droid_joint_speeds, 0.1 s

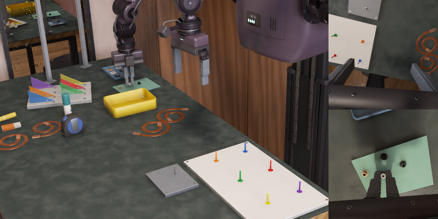R joints 7 112 -57 102 -39 12 23, 259 -580 28, 0 0 -100, -95 31 0, 9. L joints 150 -2 -128 113 -31 42 -154, 374 -35 248, 0 0 -100, 0 -100 0, 110. Torso joints 708. Base. Camera 1212 1092 811, -50 -75 -43, -82 57 -6

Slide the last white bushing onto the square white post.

[0.05, 0.12, -0.01, 0.06, -0.01, 0.08, 0.01, 1.00, 0.00, -0.01, 0.00, -0.01, 0.00, 0.01, 0.00, 0.00, -0.001, 0.000, 0.000, 0.00]
